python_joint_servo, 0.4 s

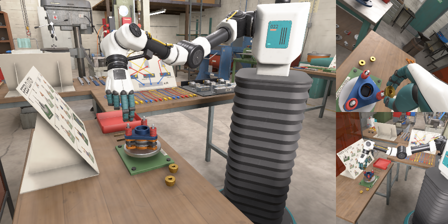R joints 62 25 46 43 -87 -53, 636 -397 149, 0 0 -100, 77 64 0, 20, tips 15 28 124, 24 63 125, 6 63 125, -10 43 56, -22 42 51. Torso joints 397. Base. Camera 1155 -40 373, -87 -37 -33, -40 92 1
arm.servo_j([1.073, 0.433, 0.802, 0.751, -1.521, -0.933])
arm.gripper.move(0.020)
arm.move_thumb(0.015, 0.028, 0.124)
arm.move_index(0.024, 0.063, 0.125)
arm.move_middle(0.006, 0.063, 0.125)
arm.move_ring(-0.010, 0.043, 0.056)
arm.move_little(-0.022, 0.042, 0.051)
torso.move(0.397)
base.move(0.000, 0.000, 0.000)

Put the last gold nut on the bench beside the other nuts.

arm.servo_j([0.982, 0.338, 0.990, 0.601, -1.461, -0.627])
arm.gripper.move(0.005)
arm.move_thumb(0.016, 0.048, 0.118)
arm.move_index(0.022, 0.054, 0.122)
arm.move_middle(0.006, 0.052, 0.121)
arm.move_little(-0.021, 0.041, 0.051)
